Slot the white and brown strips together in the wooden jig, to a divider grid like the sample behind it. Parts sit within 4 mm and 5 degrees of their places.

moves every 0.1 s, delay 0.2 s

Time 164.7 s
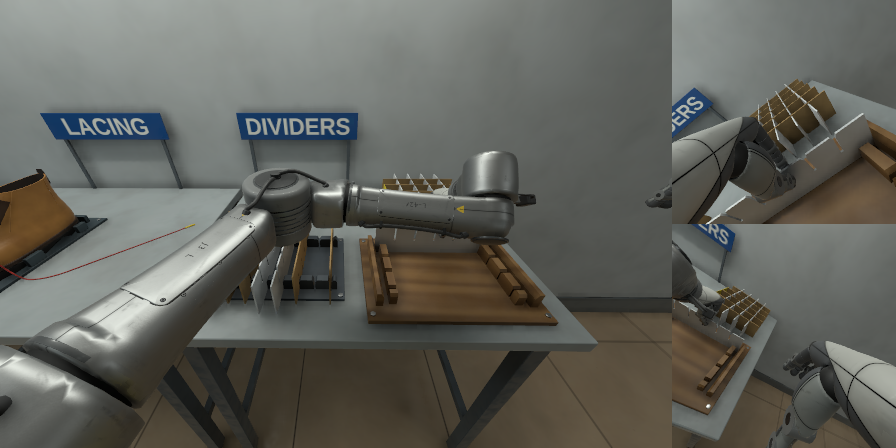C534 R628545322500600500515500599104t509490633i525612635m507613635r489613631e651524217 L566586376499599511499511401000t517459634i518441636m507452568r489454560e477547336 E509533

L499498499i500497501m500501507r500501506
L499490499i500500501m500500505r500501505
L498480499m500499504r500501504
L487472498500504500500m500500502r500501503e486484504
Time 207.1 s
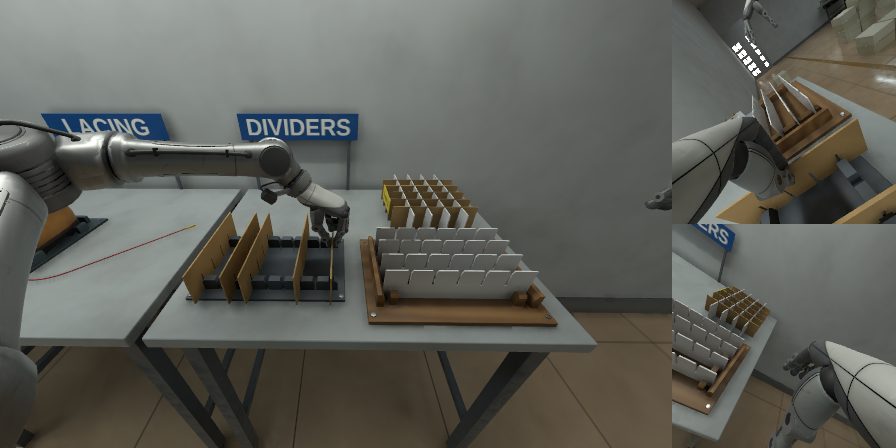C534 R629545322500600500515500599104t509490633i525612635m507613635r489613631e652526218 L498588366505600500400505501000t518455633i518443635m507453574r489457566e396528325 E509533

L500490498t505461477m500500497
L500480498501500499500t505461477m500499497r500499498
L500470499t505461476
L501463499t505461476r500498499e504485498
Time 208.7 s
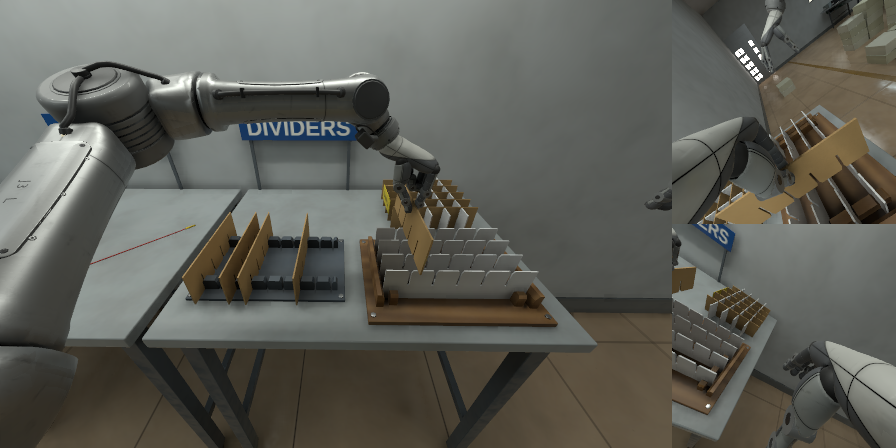C534 R629546322500600500515500599104t509490633i525612635m507613635r489613631e651526218 L543561361507600499400507501000t518455633i518443635m507452568r489453560e432513334 E509533

L553499494501500498500t505461477e551504499
L553500494t505461477e551507496
L550501494501499498500t504461477e550509495
L545503495t504461477e546511493
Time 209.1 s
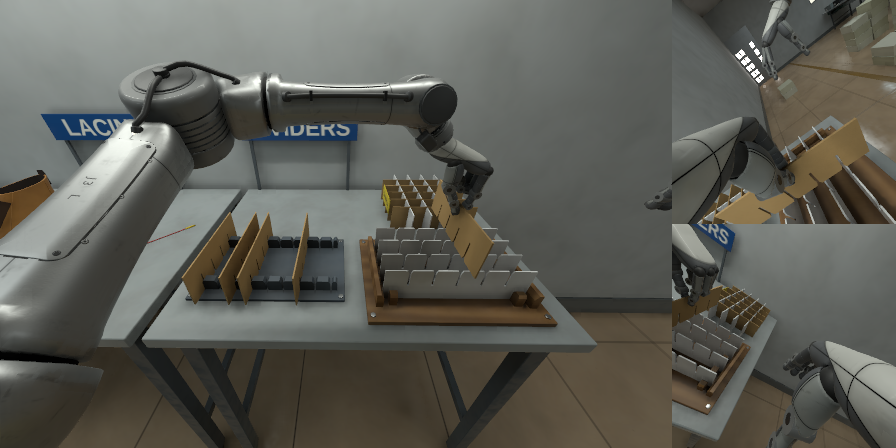C534 R628546322500600500515500599104t509490633i525612635m507613635r489613631e651526218 L566561359508600499400508502000t518455633i518443635m507452568r489453560e454514334 E509533

L532507496501500498500t504461477e533510494
L518509498t504461477
L506505500t504461477
Lt504461477
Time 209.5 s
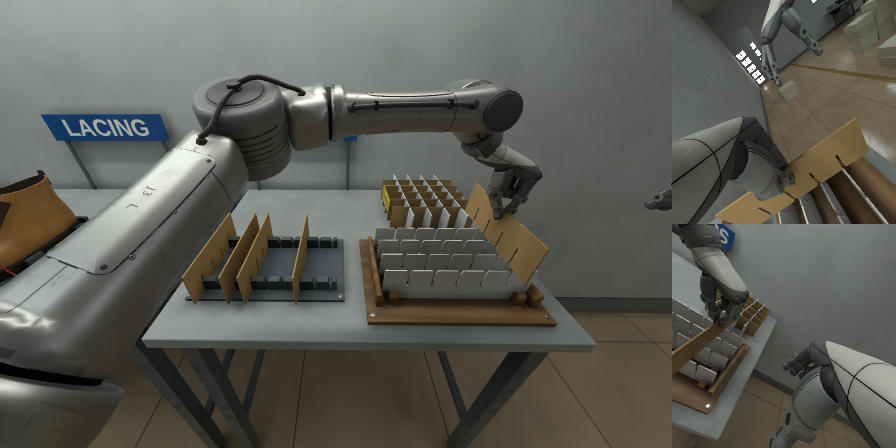C534 R628546322500600500515500599104t509490633i525612635m507613635r489613631e651525218 L586563357509600500400509501000t518455633i518443635m507452568r489453560e472517332 E509533

Lt504461477
L499499499500500499500t504461477
L499500499t504461477
L498503500499500498500t504461477
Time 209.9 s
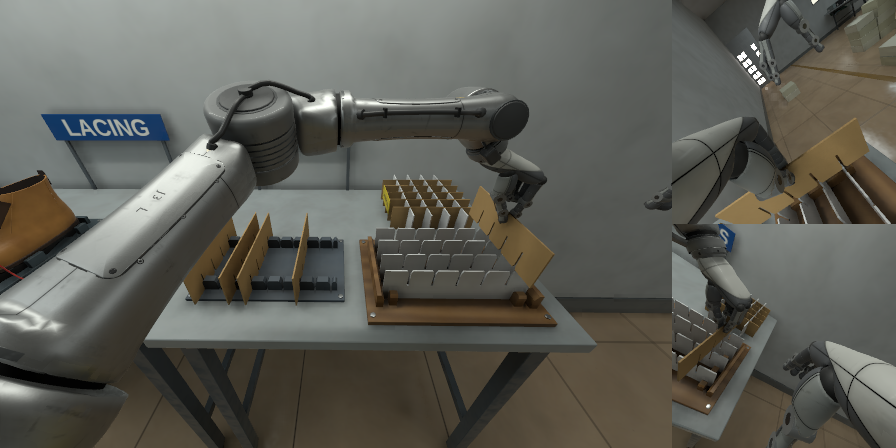C534 R628546322500600500515500599104t509490633i525612635m507613635r489613631e651525218 L588565357510599500401510501000t518455633i518443635m507452568r489453560e474518331 E509533

L497506500499500497500t504462477
L497508500t504462477
L498510499t504462477
L499514499t504461477
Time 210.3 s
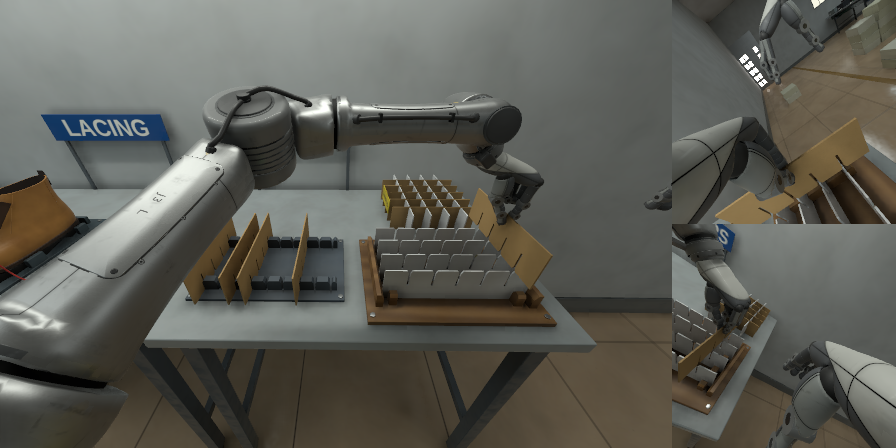C534 R628546322500600500515500599104t509490633i525612635m507613635r489613631e651525218 L588567358513599499401513501000t518455633i518443635m507452568r489453560e473520332 E509533

L500518499t504461477
L499522499t504461477e502511502
L499525499t504461477e502511502
L499525498t504462477
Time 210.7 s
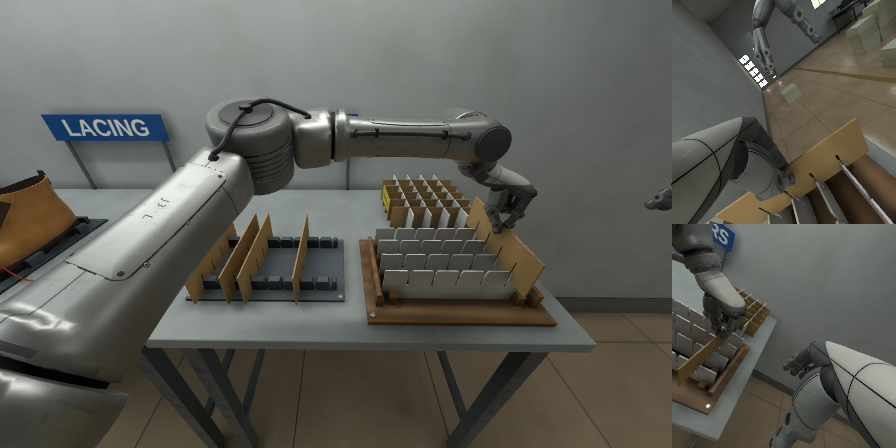C534 R628546322500600500515500599104t509490633i525612635m507613635r489613631e651526218 L588573358513599499401513501000t518455633i518443635m507452568r489453560e472523334 E509533

L499524498t504462477
L499518499500500499500t504462477
L499512499t504461477
L499505499t504462477
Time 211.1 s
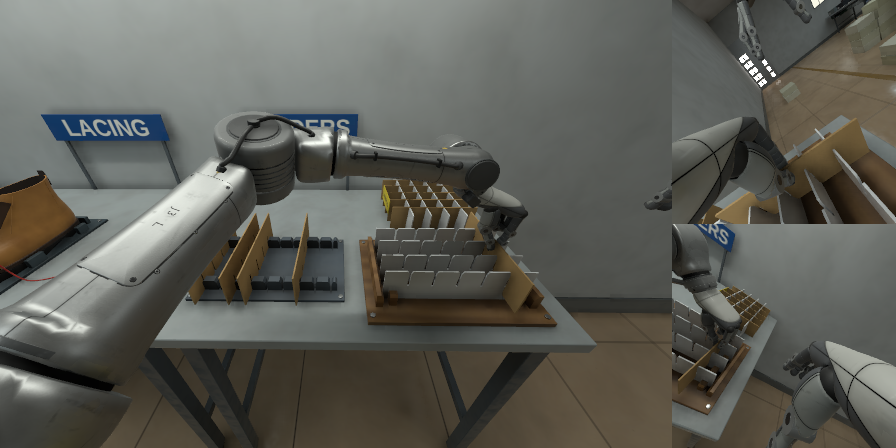C534 R628546322500600500515500599104t509490633i525612635m507613635r489613631e651526218 L588584358513599499401513501000t518455633i518443635m507452568r489453560e472528335 E509533

Lt504462477
Lt504462477i510544470
Lt504462477
Lt502470485i507535480
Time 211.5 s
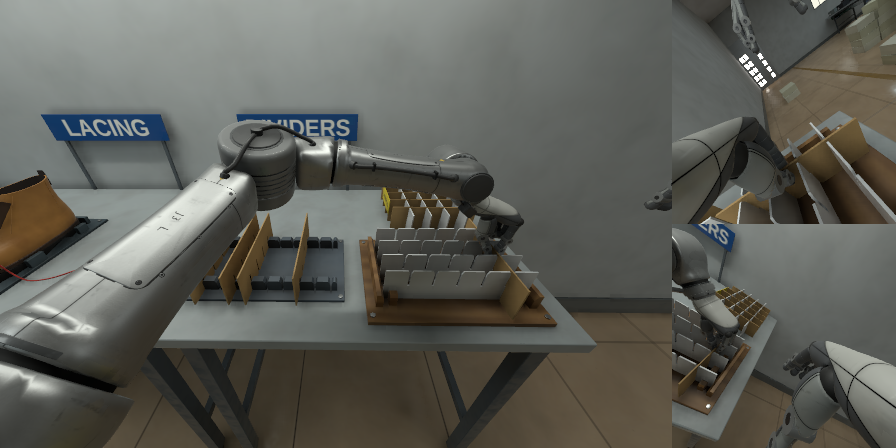C534 R628546322500600500515500599104t509490633i525612635m507613635r489613631e651526218 L588588358514599499401514501000t518455633i518443635m507452568r489453560e472530335 E509533

Lt500489496i502513495
Lt500501500i500499500
hold
Li500499500
Lt500500499
Lt500502499i500498499
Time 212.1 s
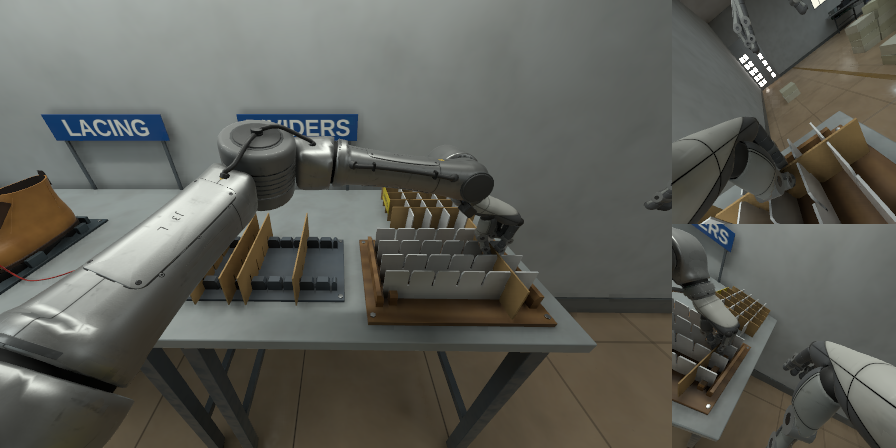C534 R628546322500600500515500599104t509490633i525612635m507613635r489613631e651526218 L588588358514599499401514501000t517458634i518441636m507452568r489453560e472530336 E509533

Lt499507500i499493499m500500502r500501503
Lt499508501i499491499m500503505r500502506
Lt499505501i499494500m500501507r500503507
L499497499t500501501i500499501m500500504r500502507
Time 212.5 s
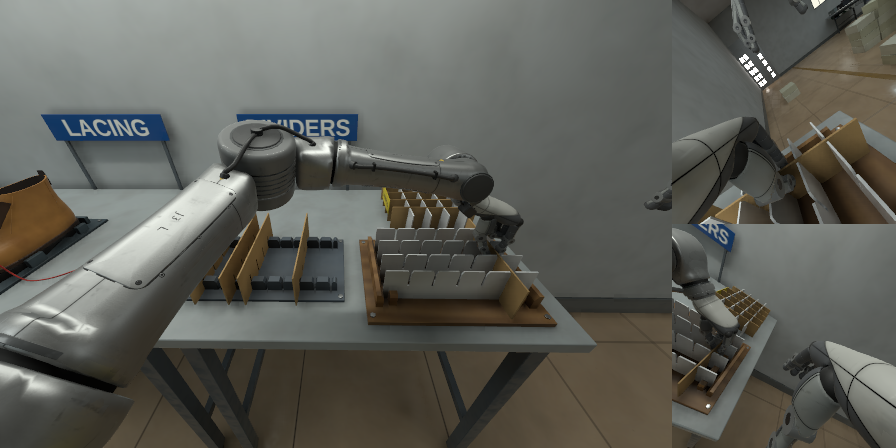C534 R628546322500600500515500599104t509490633i525612635m507613635r489613631e651526218 L588588358514599499401514501000t517460633i518439635m507452569r489454561e472530335 E509533

L499489499i500501501m500500502
L497480499m500500502r500500503
L487473500e491485499
L475470501500500501500m500500502
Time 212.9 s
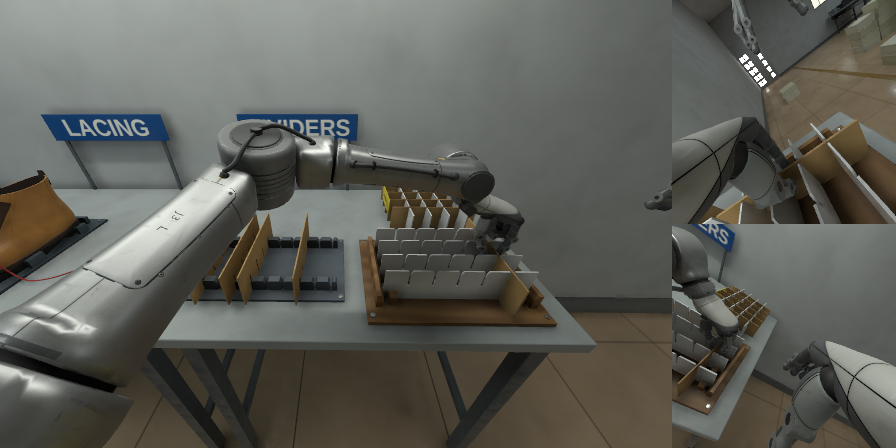C534 R628546322500600500515500599104t509490633i525612635m507613635r489613631e651526218 L588586358514599499401514501005t516465634i517434636m507453574r490457570e472529335 E509533

L461477502m500500502
L452488503500500501500m500500502
L447496504m500500502e455493504
L447498504500500502500m499500502
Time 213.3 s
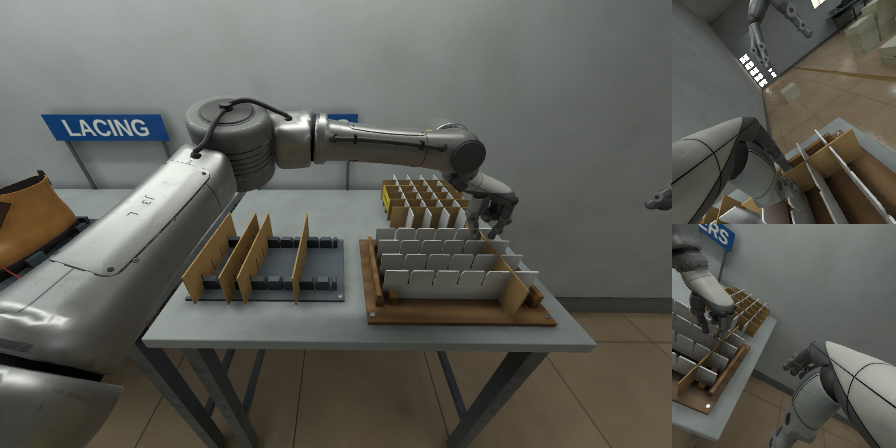C534 R628546322500600500515500599104t509490633i525612635m507613635r489613631e651526218 L578575358513599499401513501004t516465634i517434636m507454577r490457571e462522336 E509533

L447499503m499499502
L447500503499500502500e455501499
L447500503e458501497
L446500503500500502500e457502494
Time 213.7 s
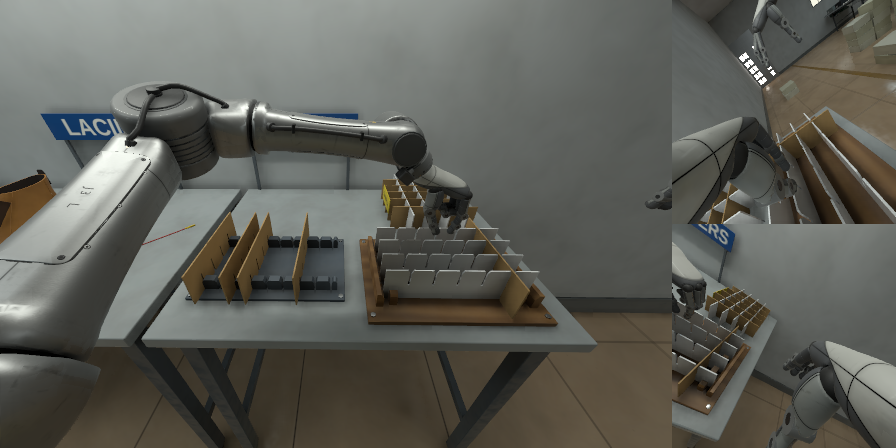C534 R628545322500600500515500599104t509490633i525612635m507613635r489613631e651525218 L556574360512599500401512501005t516465634i517434636m507453579r490457571e441518336 E509533

L446500504e458505493
L447499504499501502500e460504491
L447499503499501502500e461504489
L447500503500500502500e461505487
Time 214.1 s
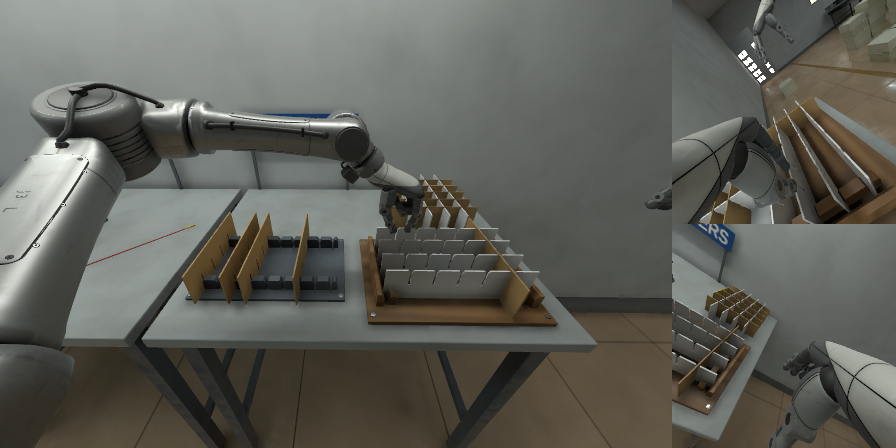C534 R628546322500600500515500599104t509490633i525612635m507613635r489613631e651526218 L533574362510599500401510500005t516465634i517434636m506453580r490457571e421519333 E509533

L446500504500500502500e462506485
L447500504499500502500e465505484
L447501503499500502500e467506483
L447502503500500502500e468506482
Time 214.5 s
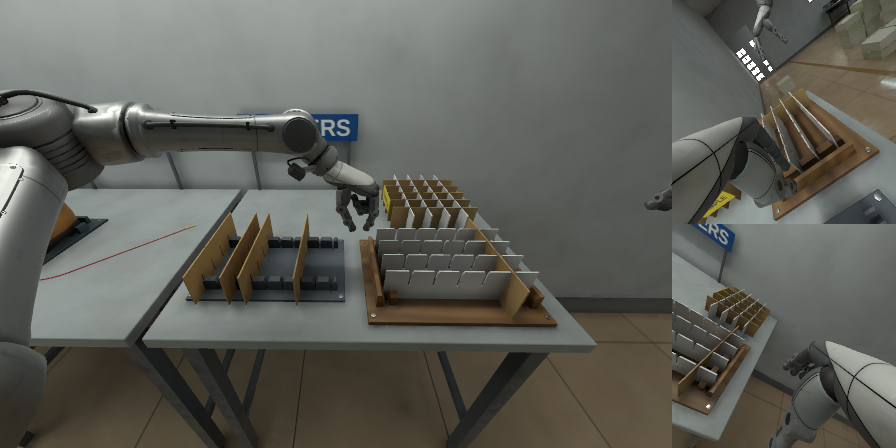C534 R629546322500600500515500599104t509490633i525612635m507613635r489613631e652526218 L511574364508600500400508501005t516465634i517434636m506453580r490457571e403520327 E509533

L450506504e472507483
L456509503
L471513502499500502500
L486513501
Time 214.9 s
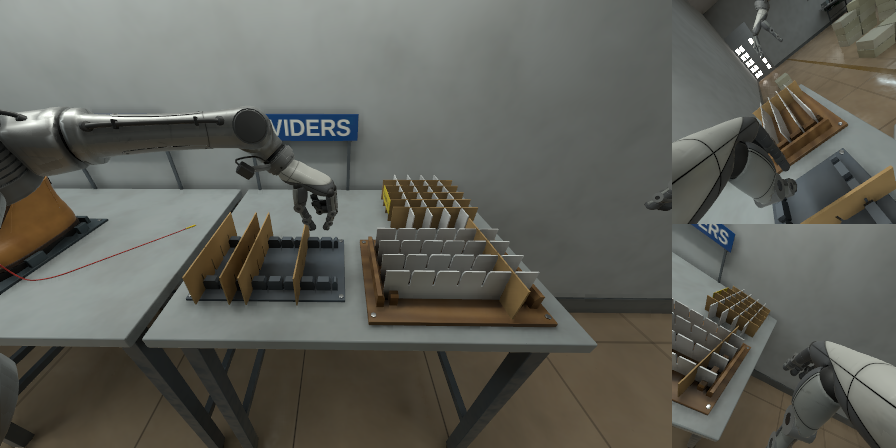C534 R629546322500600500515500599104t509490633i525612635m507613635r489613631e652526218 L489575365506600500400506501005t516465634i517434636m506453580r490457571e389522318 E509533

L495509500
hold
hold
hold
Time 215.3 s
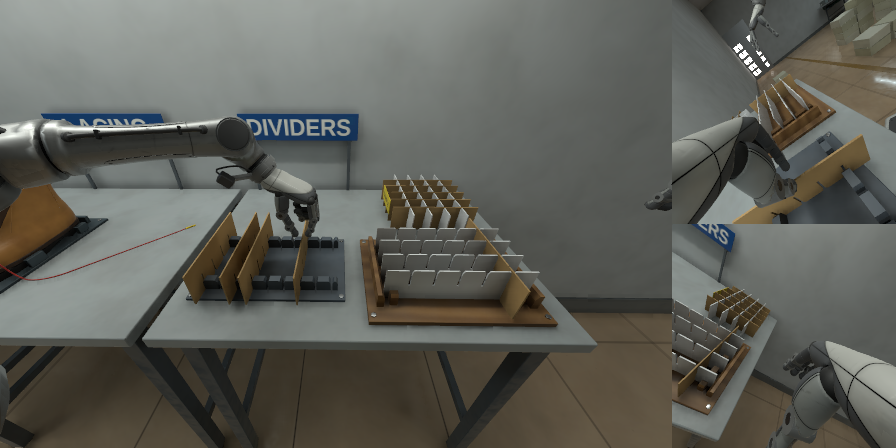C534 R629546322500600500515500599104t509490633i525612635m507613635r489613631e652526218 L481580366505600500400505501005t516465634i517434636m506453580r490457571e384525316 E509533

hold
hold
L500499499
L501499499
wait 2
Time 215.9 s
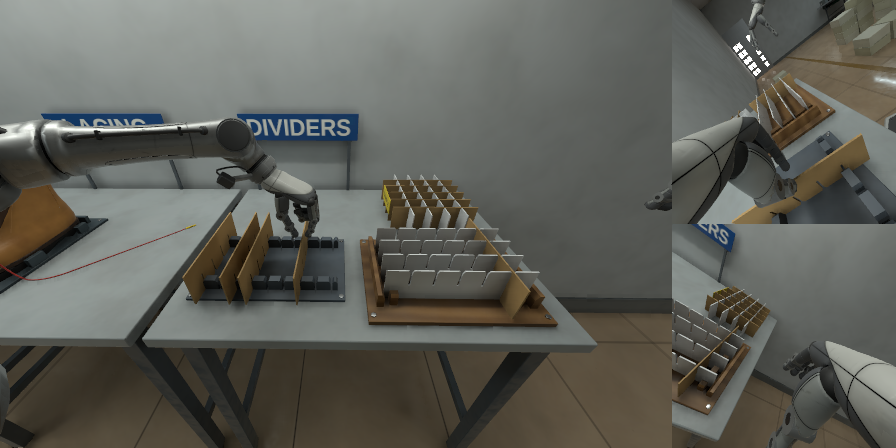C534 R629546322500600500515500599104t509490633i525612635m507613635r489613631e652526218 L481580366505600500400505500005t516465634i517434636m506453580r490457571e384525316 E509533

L499500499
L499501499
L498505500501501499500
L498511500
L498514500
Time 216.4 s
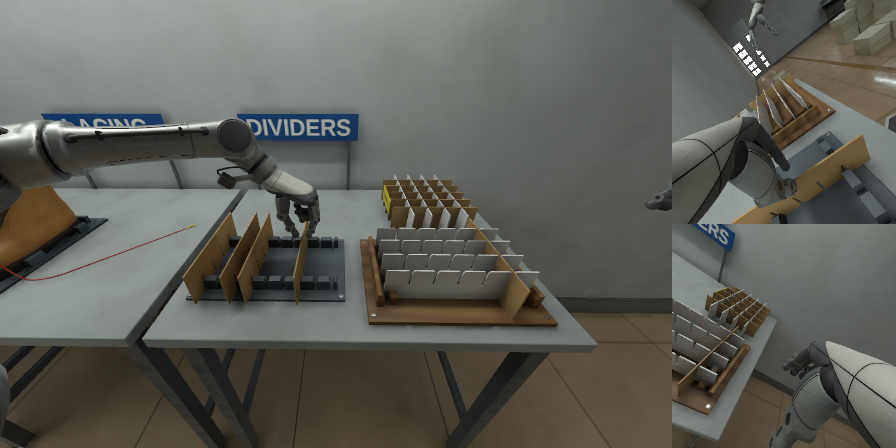C534 R629546322500600500515500599104t509490633i525612635m507613635r489613631e652526218 L481581366505600500400505501005t516465634i517434636m506453580r490457571e384525316 E509533

L499515499
L499512499
L499507499
hold
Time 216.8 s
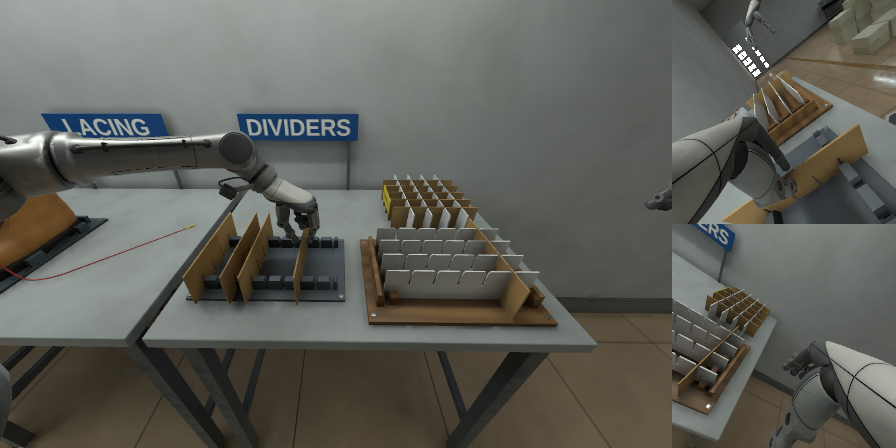C534 R629546322500600500515500599104t509490633i525612635m507613635r489613631e652526218 L480587366505600500400505501005t516465634i517434636m506453580r490457571e384528316 E509533

hold
Lt500498500i500502500
Lt501495500i500506500
hold
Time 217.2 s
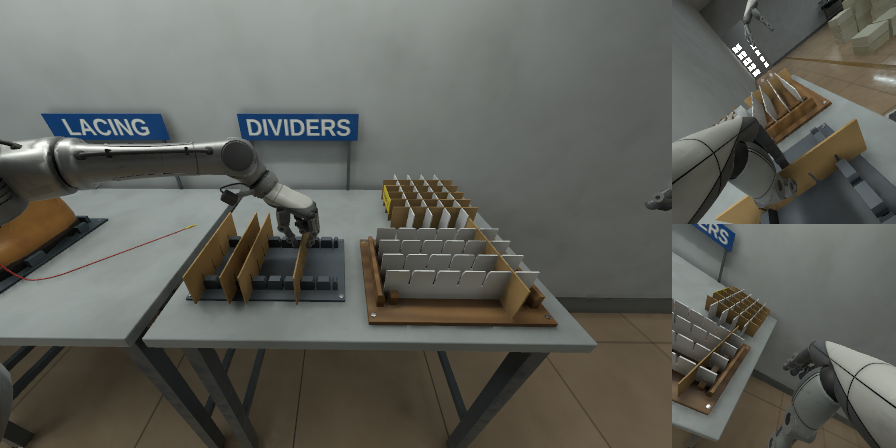C534 R629546322500600500515500599104t509490633i525612635m507613635r489613631e652526218 L480589366505600500400505501005t516465634i517434636m506453580r490457571e384529317 E509533

Lt501495500i501506500
Lt501496500i501506500
Lt501496500
Lt500499499i500503499
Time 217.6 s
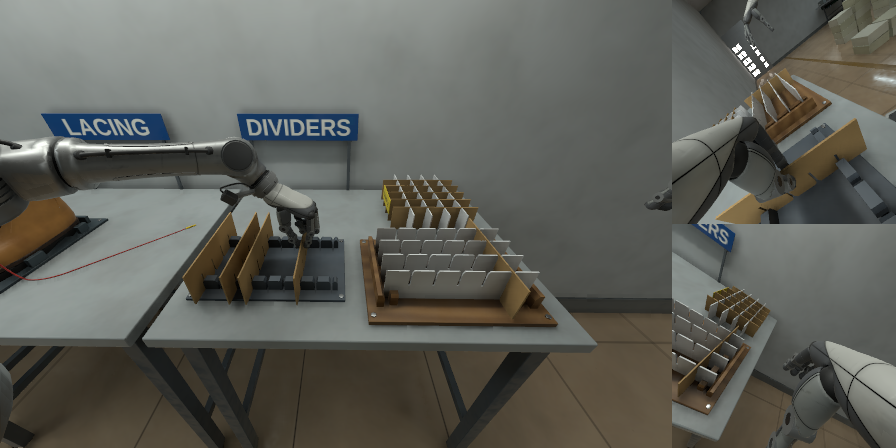C534 R629546322500600500515500599104t509490633i525612635m507613635r489613631e652526218 L480589366505600500400505501000t517459634i518441636m506453580r490457571e384529317 E509533

Lt502483493i503518492m500500498r500500499
Lt504467483i507533481m501500496r500500497
Lt506457474i509541472
Lt506458475i509540473m500500497r500500497
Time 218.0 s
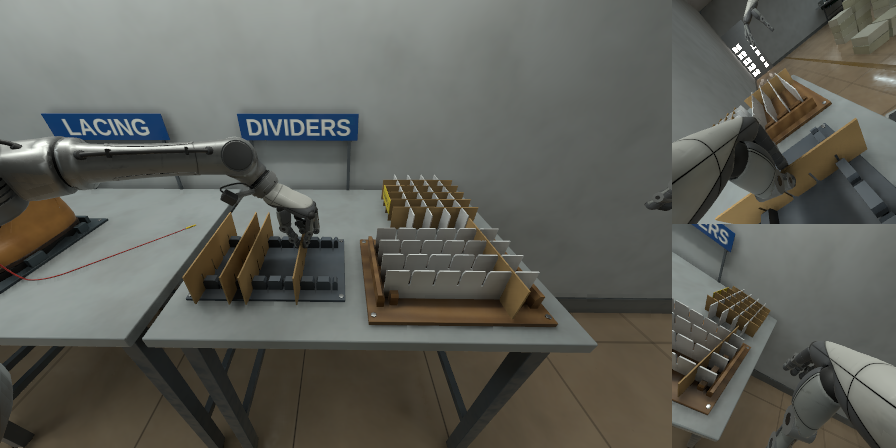C534 R629546322500600500515500599104t509490633i525612635m507613635r489613631e652526218 L480589366505600500400505501000t517458634i518444635m506452579r490457570e384529317 E509533

Lt506459476m500500497r500500497
Lt505460476m500500497r500500497
Lt505460476m500500497r500500497
Lt505460476m500500497r500499497
